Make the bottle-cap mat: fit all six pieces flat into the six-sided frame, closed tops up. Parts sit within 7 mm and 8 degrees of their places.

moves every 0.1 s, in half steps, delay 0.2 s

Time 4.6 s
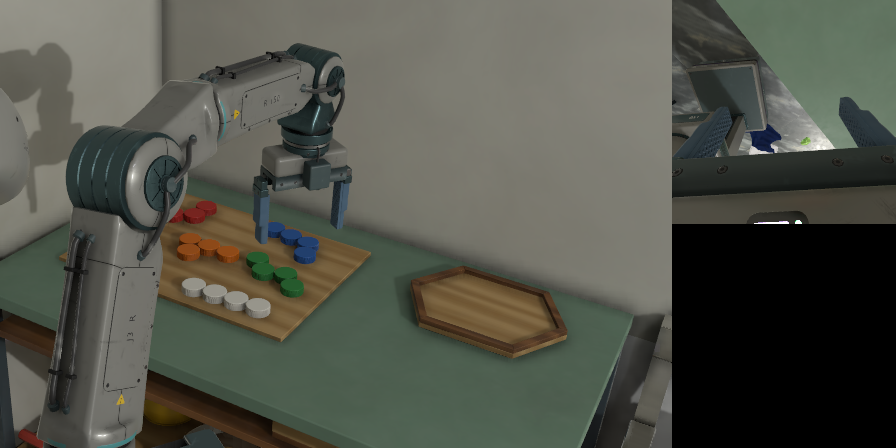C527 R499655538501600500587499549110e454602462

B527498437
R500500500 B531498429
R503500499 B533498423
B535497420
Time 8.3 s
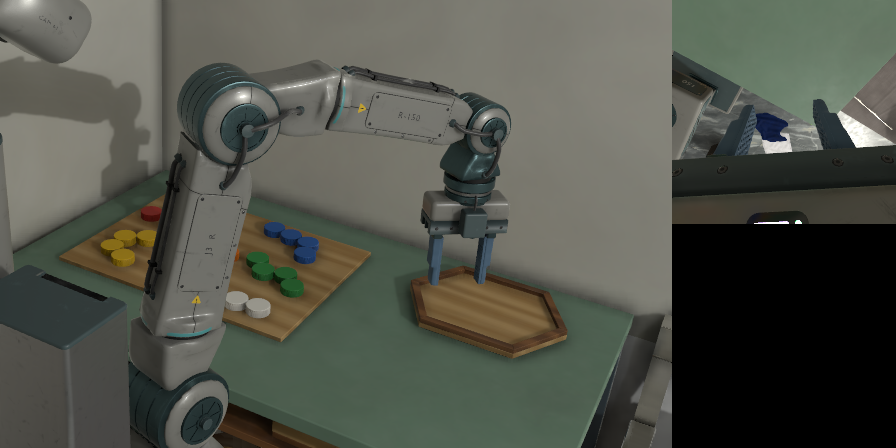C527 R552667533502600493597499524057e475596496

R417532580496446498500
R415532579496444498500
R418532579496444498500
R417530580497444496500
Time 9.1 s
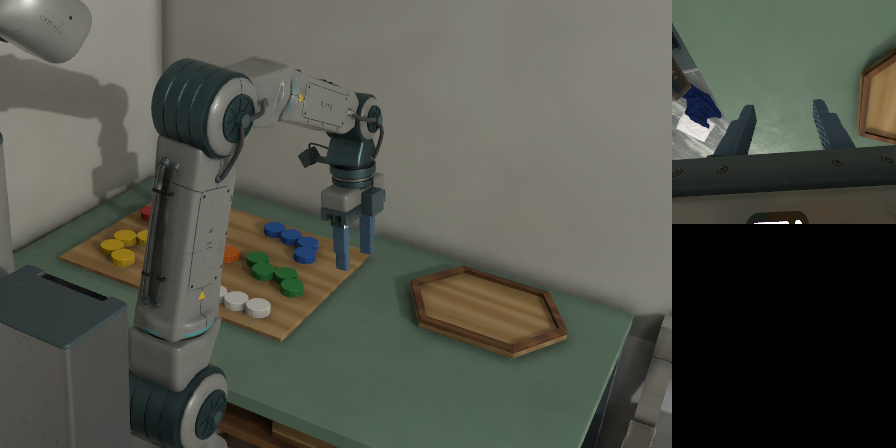C527 R518680566513599493552500585057e468595497

R418532583500444496500
R416532582500444496500
R418532583500446496500
R416532582500446496500
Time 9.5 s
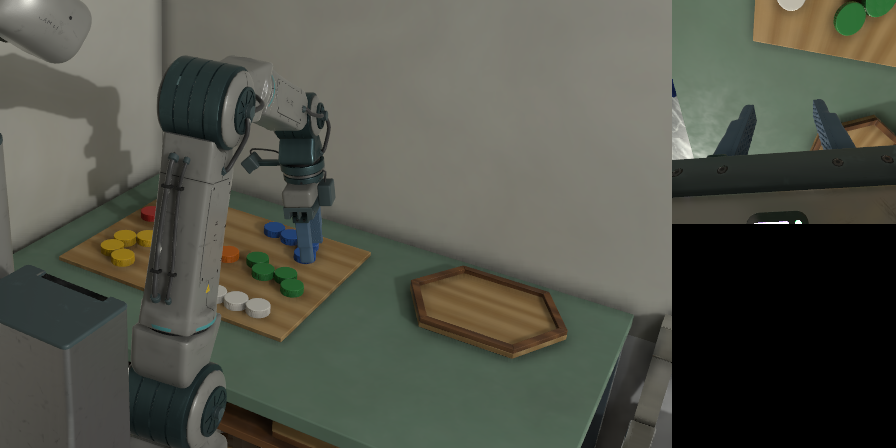C527 R501687583518598497515500599057e468596505

R418530583503444495500
R415532584503444495500
R415532584505444496500
R415532584504444497500
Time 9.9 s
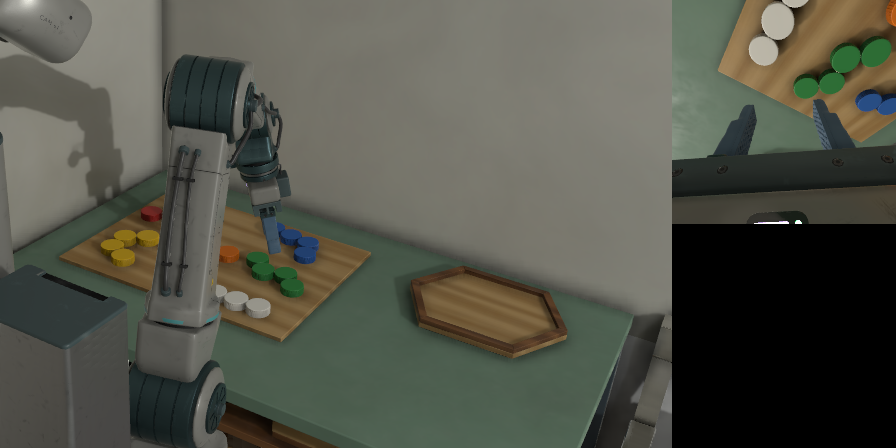C527 R484693600521598505476500597057e467599515

R416530582504444497500
R415530584505446496500
R414532586505446496500
R416532582505446496500
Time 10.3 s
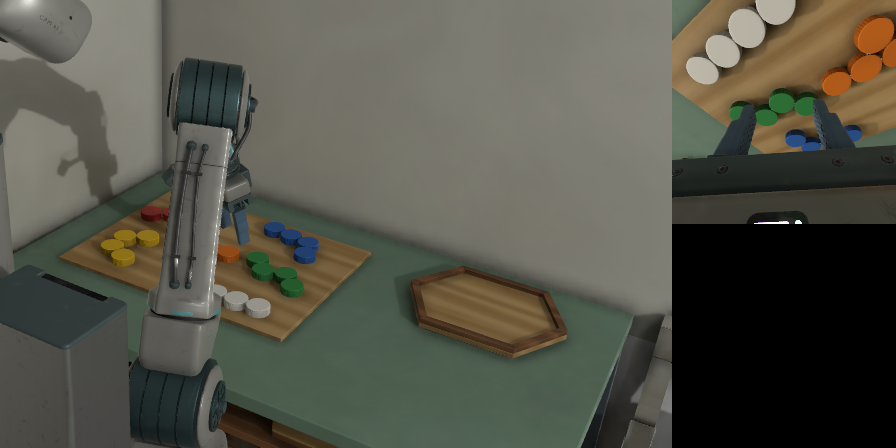C527 R467699617520597515440500580057e466604528

R428528573505452498500
R440522559504460500500
R458514541504472500500
R475508525503484499500e489512517
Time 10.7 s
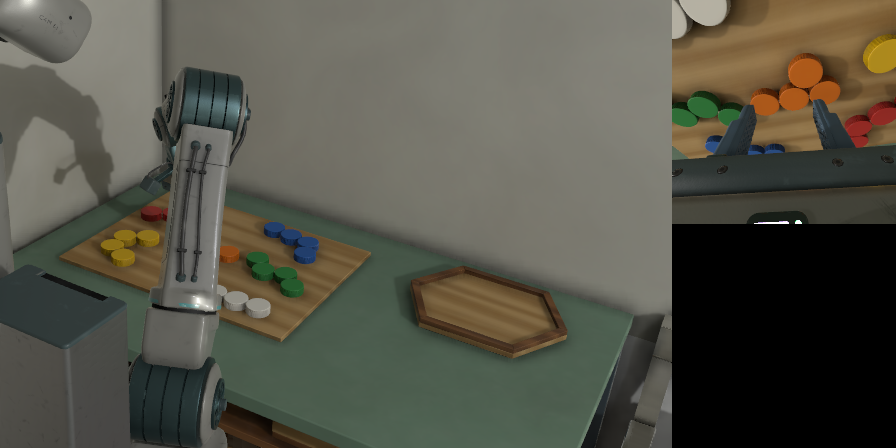C527 R450706633515596524416500554057e464612541

R489502512502492501500
hold
R503500499500500500500
hold
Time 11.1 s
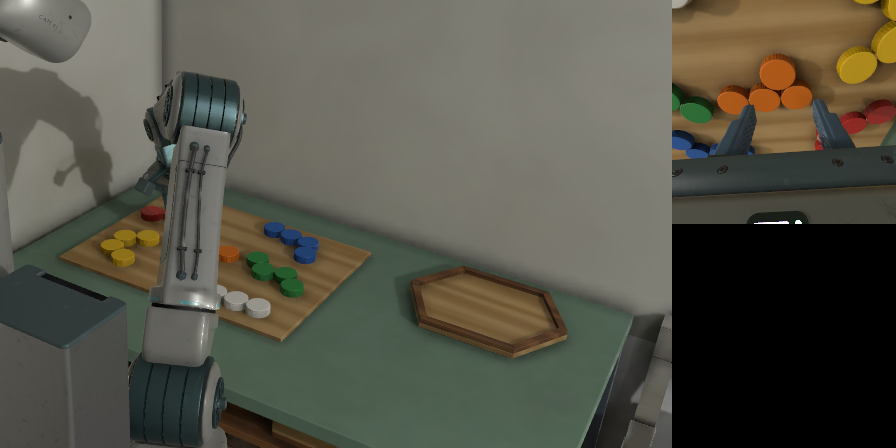C527 R445707637512596527410499544057e462615545

R501502498
R503518495
R503534490
R501540489
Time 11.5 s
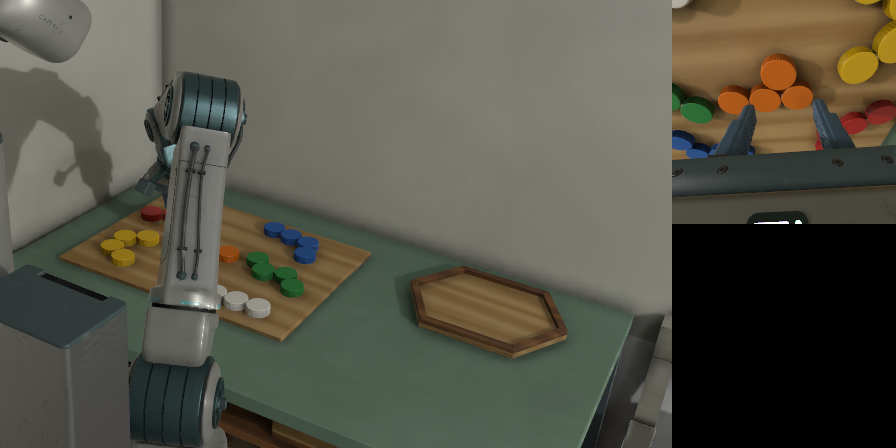C527 R446708637513596527410500544057e462615545

R500532491500502500500
R501518494
hold
hold
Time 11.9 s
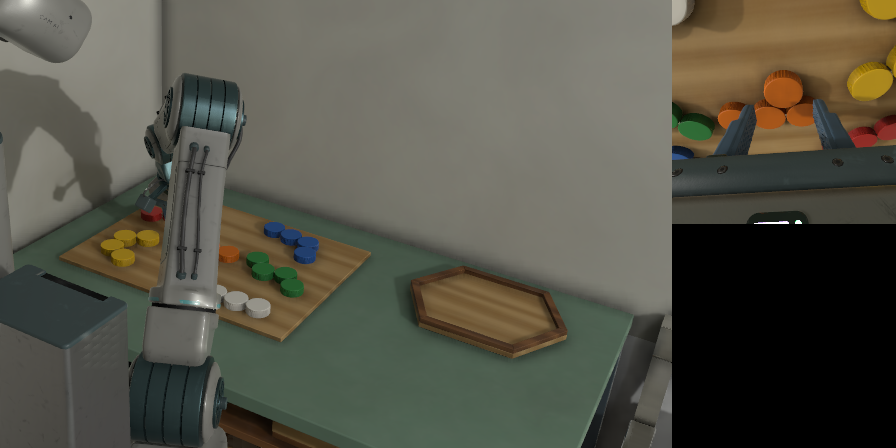C527 R446715635513596526411500545057e462616546

hold
R500500500
R499504502
R499510502500498500500
R499512502
R498512499
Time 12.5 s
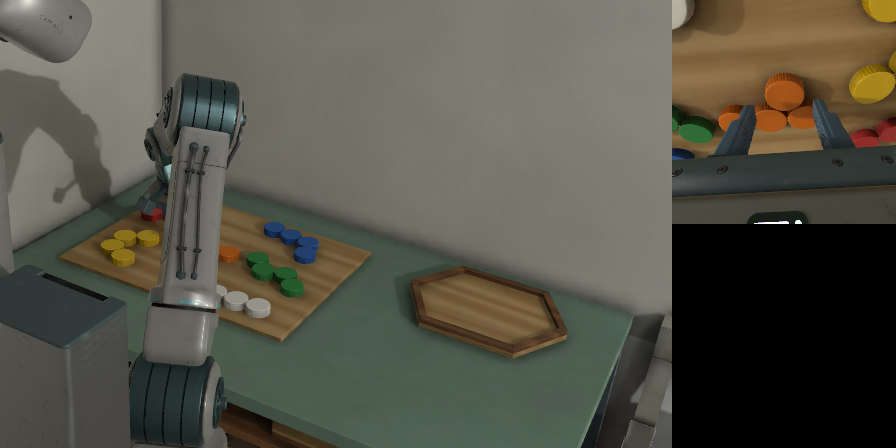C527 R446715635513596526411500545057e462616547

R498512499
R500512500
R502512501
R500512500
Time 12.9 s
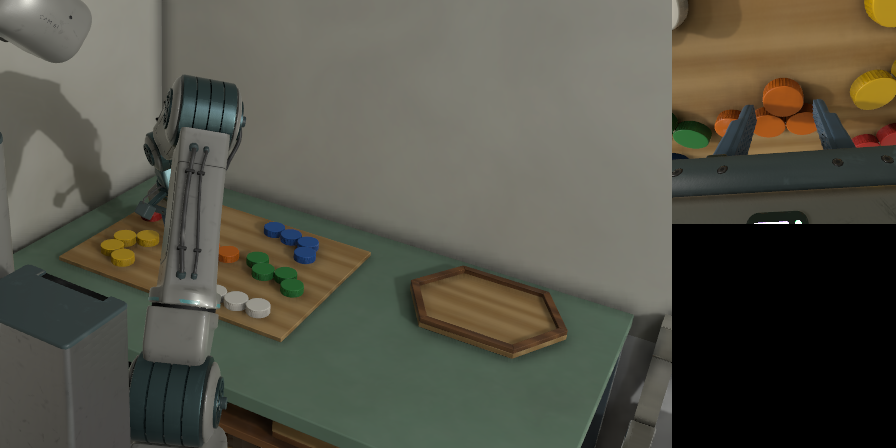C527 R446718635513596527410500544057e462617548

hold
hold
hold
R500500500500500500479
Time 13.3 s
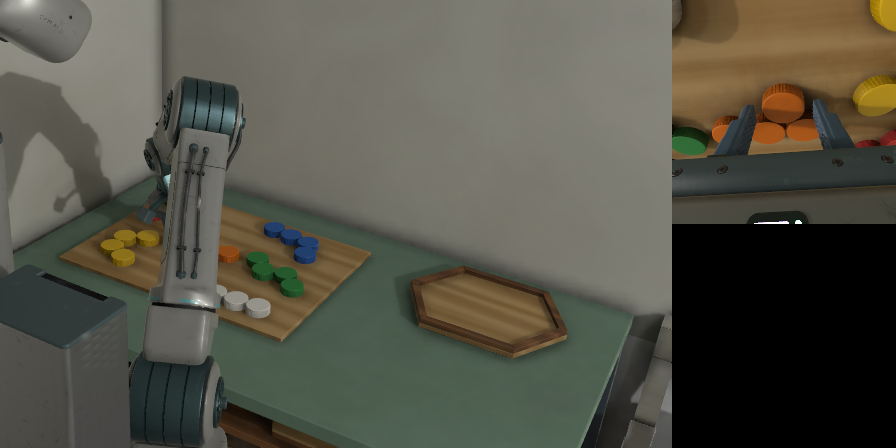C527 R446720635513596526410500544057e462618549

hold
hold
hold
R500500500500500500495
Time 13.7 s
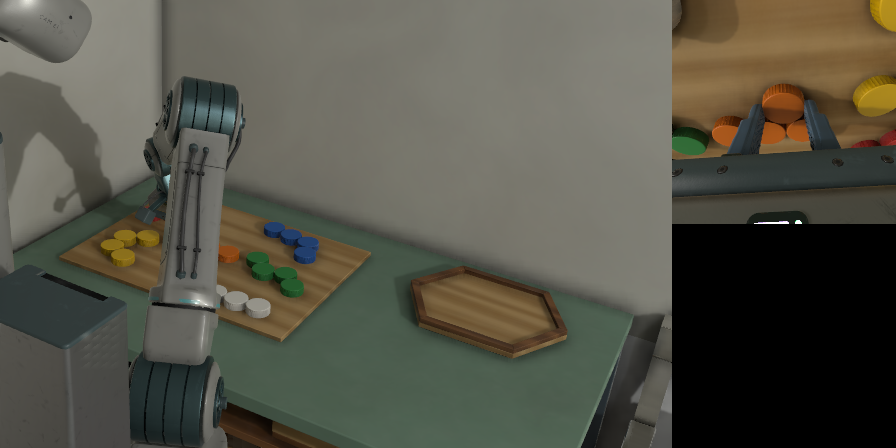C527 R446720635513596526410500544040e462618549

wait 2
R501482498
R503466499
R515460497502504501500
R534470495500506500500
R562474490500512500500
R584476486500516500500
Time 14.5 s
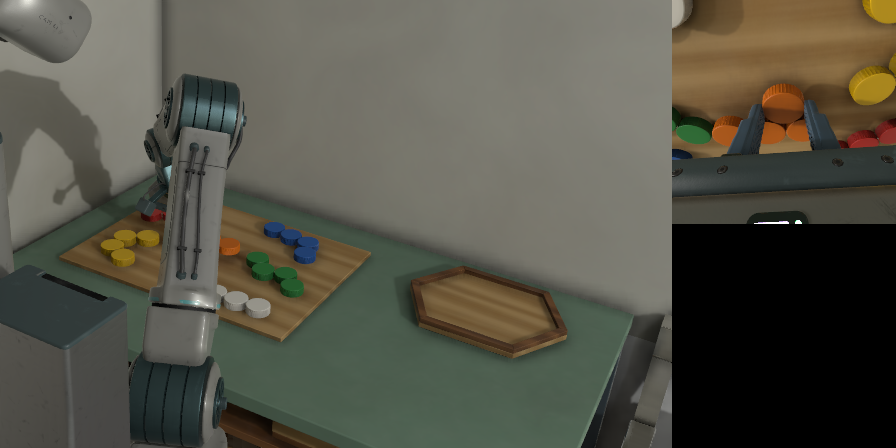C527 R447715635513595527411499545040e462616546

R602484482500520500500
R611490482500522500500
R617494480498522499500
R619496479498522499500
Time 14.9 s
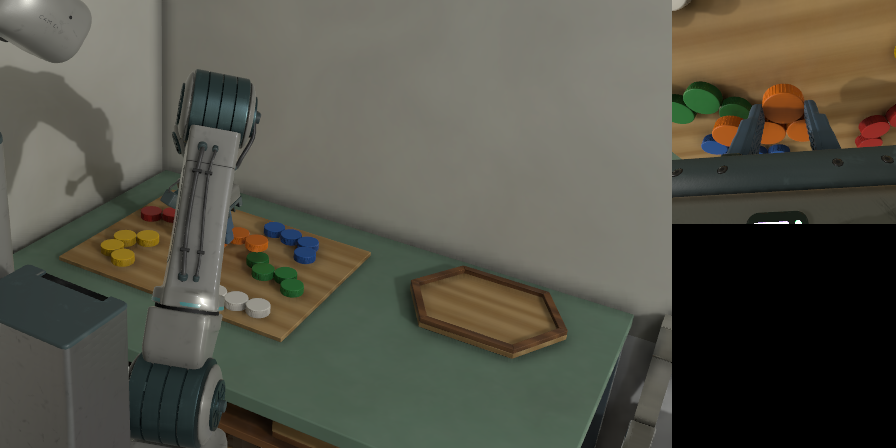C527 R462710633515595525416499554040e468613542

R618498479500524500500
R617498480500524500500
R617496480501522498500
R617498480501522498500
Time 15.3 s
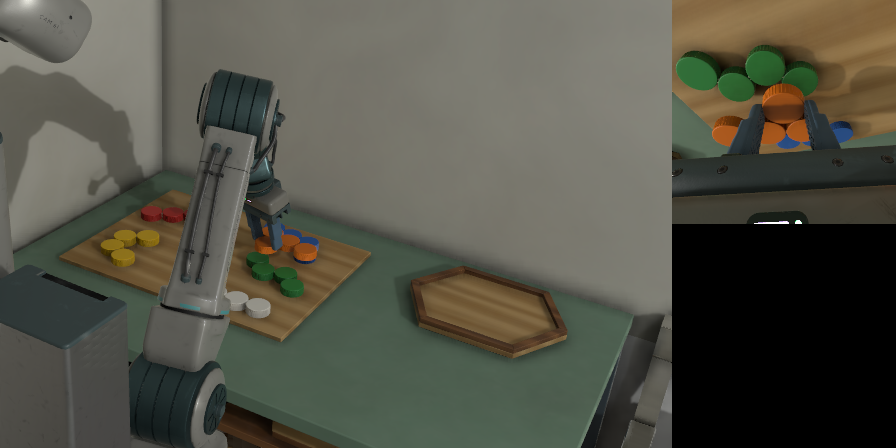C527 R486710628519596522426500567040e475611538

R617498480500524500500
R618498479500524500500
R617498480500522500500e533512502
R615498479500522500500
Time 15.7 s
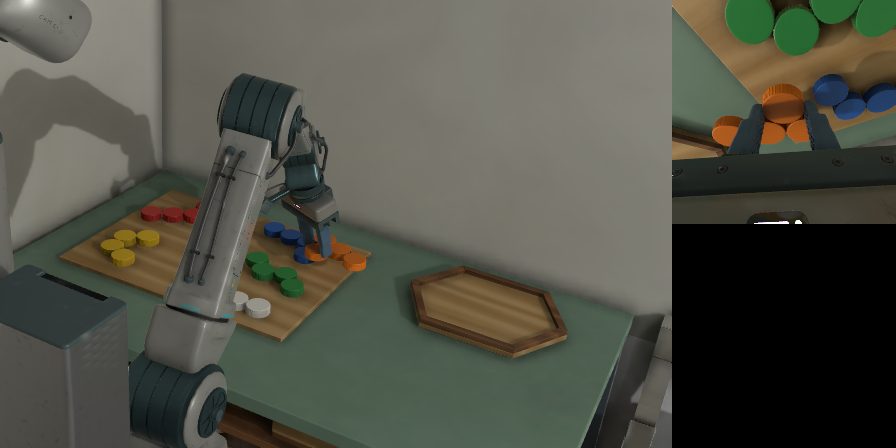C527 R510709624523595519438500578040e483612537

R617498480500522500500
R618498479501524498500
R618496479501524498500
R615498479500522500500
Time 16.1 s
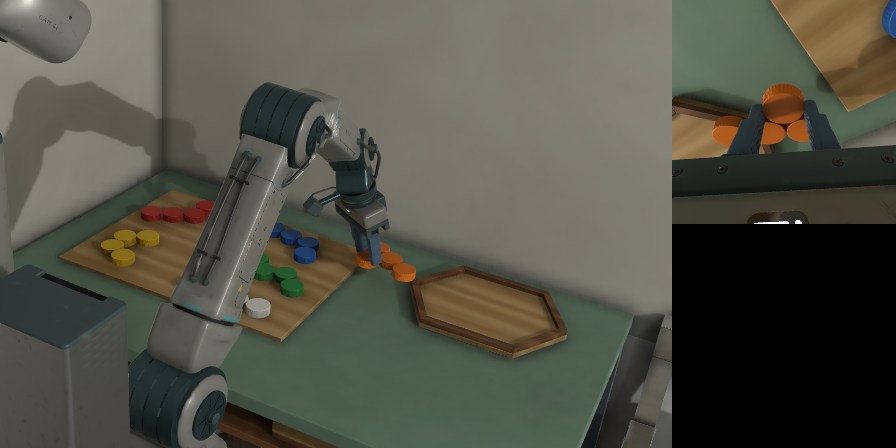C527 R534709620525596515451499587040e491615537

R617498480500522500500
R617498480500522500500
R615500479501522498500
R618504479501522498500
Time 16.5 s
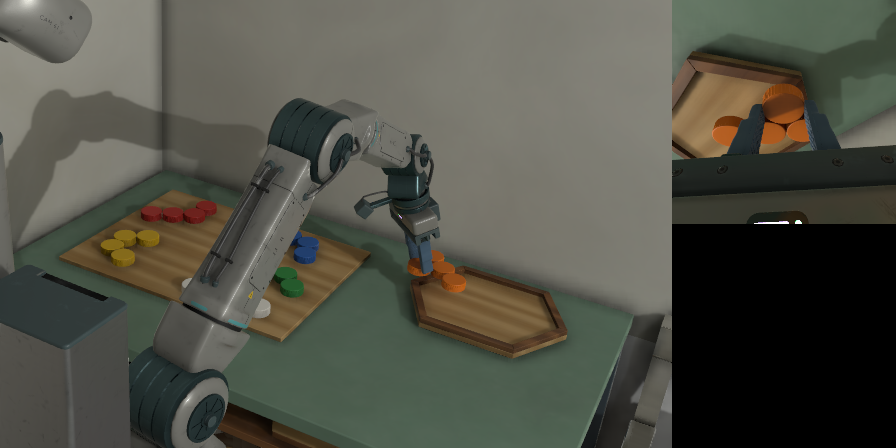C527 R554708617527596511464499593040e501621539

R618508479501524498500
R612510480500522500500
R600514483500520500500
R583514485500516500500
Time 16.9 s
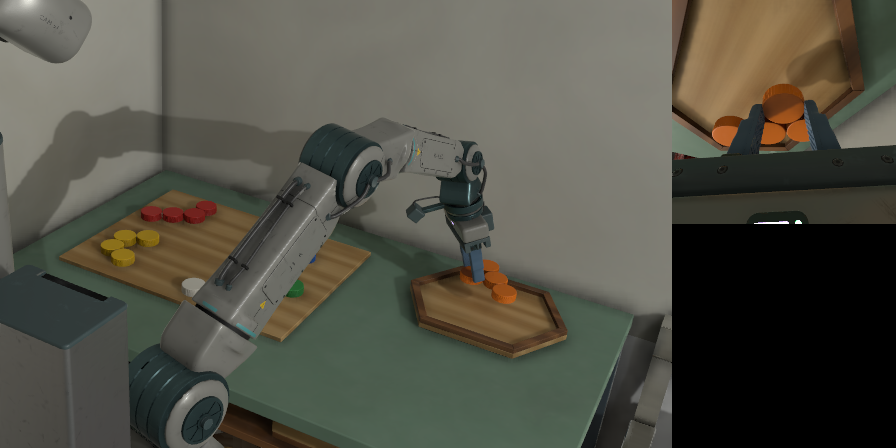C527 R581709612529596506481499598040e512631541

R557514490501512498500
R533512493
R515506497
R505500498500502500500
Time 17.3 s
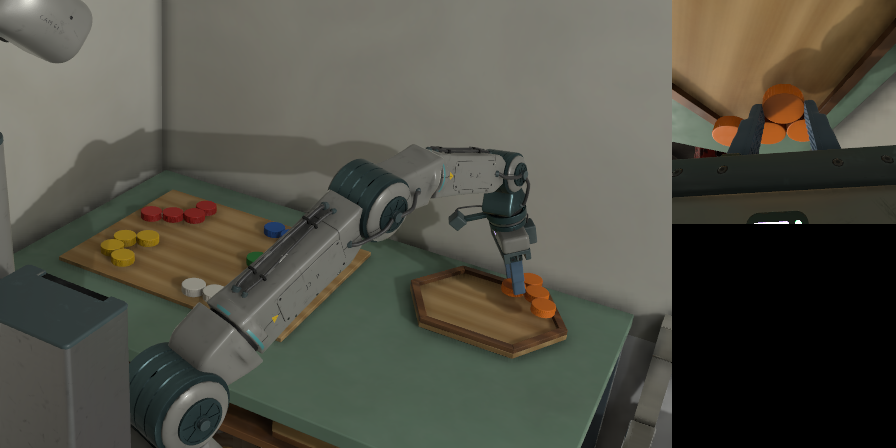C527 R598712609529596503493499600040e521644544

R500500500
hold
hold
hold
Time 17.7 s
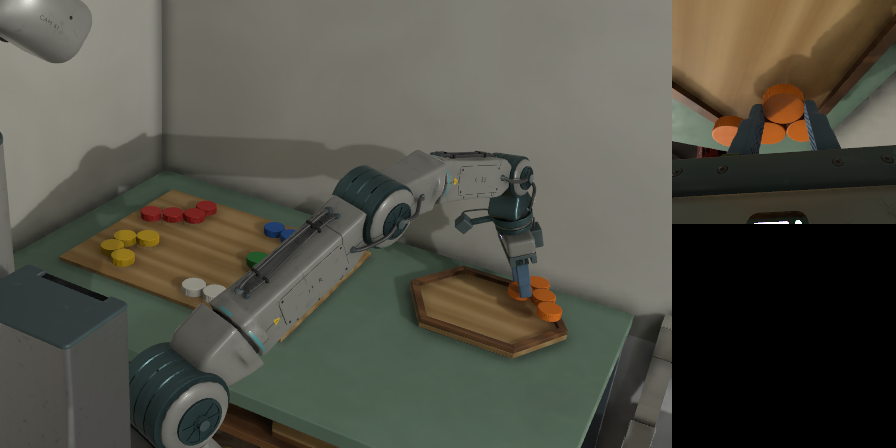C527 R600712608529596502494499600040e522645544

R500502500
R498506499500498500500
R498510499
R498510499500498500500
R498510499
R498510499
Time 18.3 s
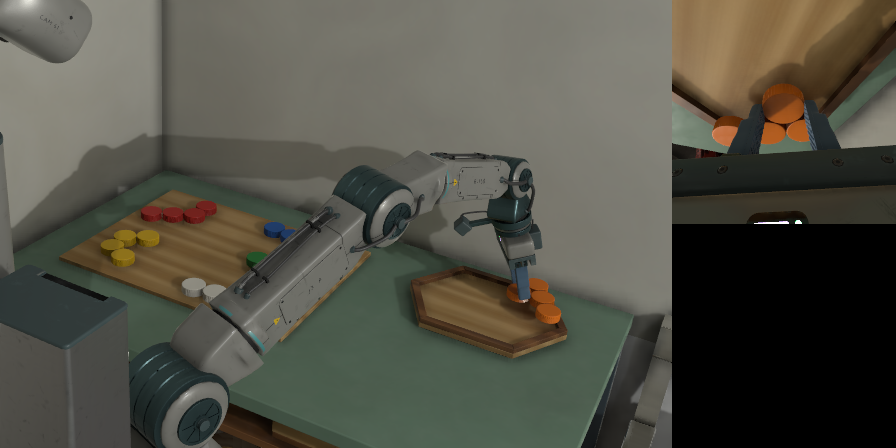C527 R600714608529596503494499600040e522645544

R498510499
R500510500
R500510500
R500510500
